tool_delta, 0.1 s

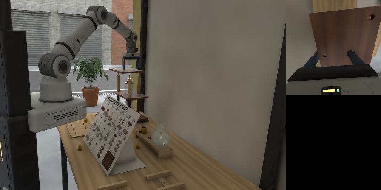R -78 196 1678, 1 100 0, -88 1 -48, 94. Base. Camera 1293, 1 22 98, 100 -3 0

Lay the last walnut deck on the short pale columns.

R499500506500500500490 B500500500
